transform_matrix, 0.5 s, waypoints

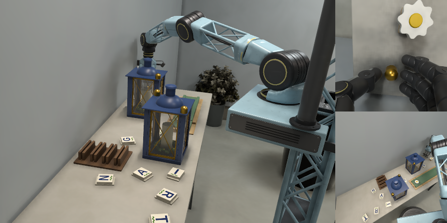R 896 -411 24, 0 0 -100, -39 92 0, 34, tips 0 -30 176, 30 27 178, 0 27 178, -30 28 178. Camera -131 1209 651, 44 -81 -38, -87 -50 7
matrix: -0.923 -0.385 -0.001 0.896 -0.385 0.923 -0.001 -0.411 0.001 0.000 -1.000 0.024; gripper: 0.034; thumb: 0.000 -0.030 0.176; index: 0.030 0.027 0.178; middle: 0.000 0.027 0.178; ring: -0.030 0.028 0.178

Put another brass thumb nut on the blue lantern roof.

matrix: -0.924 -0.384 0.000 0.897 -0.384 0.924 -0.001 -0.411 0.001 -0.001 -1.000 0.024; gripper: 0.020; thumb: 0.000 -0.022 0.176; index: 0.030 0.020 0.178; middle: 0.000 0.020 0.178; ring: -0.030 0.021 0.178
